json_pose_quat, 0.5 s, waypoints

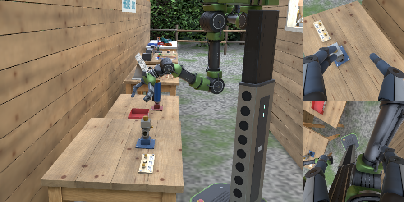R 248 -234 1581, 4 2 -100, -26 -97 -3, 126, tips 0 -75 146, 12 74 147, -12 74 147. L 259 636 1101, -3 65 -76, 99 9 4, 80, tips 0 49 145, 12 -48 147, -12 -48 146. Base. Camera -970 1802 1544, 67 -69 -27, -71 -70 1
{"right": {"position": [0.248, -0.234, 1.581], "rotation": [0.013, -0.991, 0.129, -0.017], "gripper": 0.126, "thumb": [0.000, -0.075, 0.146], "index": [0.012, 0.074, 0.147], "middle": [-0.012, 0.074, 0.147]}, "left": {"position": [0.259, 0.636, 1.101], "rotation": [0.244, -0.626, -0.697, -0.249], "gripper": 0.080, "thumb": [0.000, 0.049, 0.145], "index": [0.012, -0.048, 0.147], "middle": [-0.012, -0.048, 0.146]}, "base": [0.000, 0.000, 0.000]}

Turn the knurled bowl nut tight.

{"left": {"position": [0.307, 0.617, 1.102], "rotation": [0.312, -0.655, -0.599, -0.338], "gripper": 0.081, "index": [0.012, -0.049, 0.147]}}
